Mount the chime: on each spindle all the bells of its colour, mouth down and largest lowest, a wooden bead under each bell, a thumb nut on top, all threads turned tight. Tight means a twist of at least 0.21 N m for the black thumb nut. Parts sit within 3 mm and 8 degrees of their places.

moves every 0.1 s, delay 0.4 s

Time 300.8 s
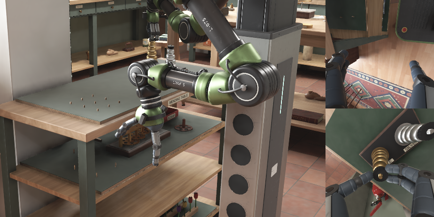C518 R489601821500600500529500404022t500480627i512519630m488519630e533573731 L484641593469592523574539445126t500575645i512426647m488426647e558575539

R501499499501573500500t500505498i500497498m500495498
R501498499501575499500i500498499
R501498500501575499500t500505498m500495498
R501497500501575499500t500506497i500497499m500494497
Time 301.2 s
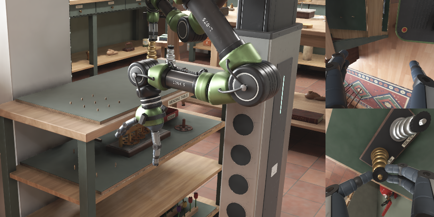C518 R490602821500600498490498401020t500480628i512517630m488518630e529571732 L484641593469592523574539445126t500575645i512426647m488426647e558574539

R502497500501568498500t500504498m500495498
R502497500501529499500t500501499i500499499m500498499
R502498500500484499500t500499500i500501500m500501500
R501498500500448500500t500499500
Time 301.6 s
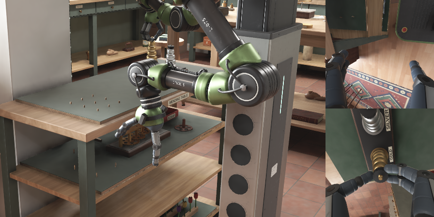C518 R490602820499600499419498441019t500481628i512517629m488518630e522559738 L484641593469592523574539445126t500575645i512426647m488426647e558574539

R501498499500432500500t500499500
R501498499501426500500
R501499499501425500500
R500499499501425500500i500498499
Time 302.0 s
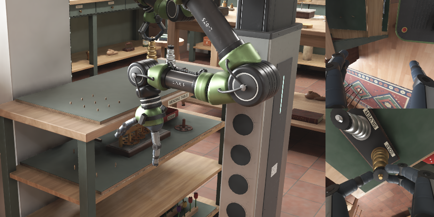C518 R490601821499600500416499446022t500480628i512519630m488519630e521557739 L484641593469592523574538445126t500575645i512426647m488426647e558574539

R499498499502433500500t500498502i500500501
R500498500502472500500t500502500i500499500m500498499
R501498500501517500500t500506498i500496499m500495498
R501499499500552500500t500507497i500495498m500494498
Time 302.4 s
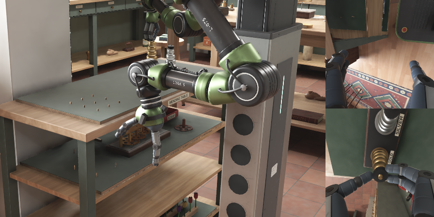C518 R490602820500600498484498401022t500479628i512518630m488519630e529570733 L484641593469592523574539445126t500575645i512426647m488426647e558574539

R501499499501568500500t500504498i500497499m500496499
R501498499501573499500t500505498i500496499m500495498
R502498499501575499500t500506498m500495499
R502498499501576499500t500506497i500495498m500494498
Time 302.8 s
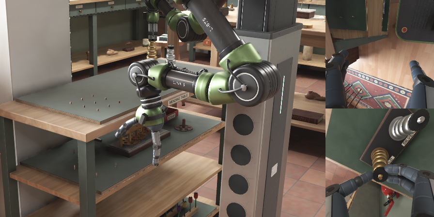C518 R490602821500600499489499401020t500481628i512517630m488518630e529571732 L485641593469592523574539445126t500575645i512426647m488426647e558575539

R503498499501568498500t500505497i500496498m500495498
R502498500501529498500t500501499i500499499m500498499
R502498500500484499500t500499500i500501500m500501500
R501498500500449500500t500498500i500501500m500501500
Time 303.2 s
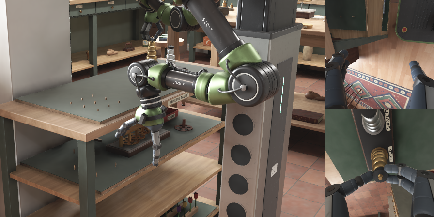C518 R490602820498600499420498441019t500481628i512516630m488517630e522559738 L484641593469592523574539445126t500575645i512426647m488426647e558574539

R501498499500432500500t500499500
R501498499501426499500
R501498499501425499500
R500498499501425500500
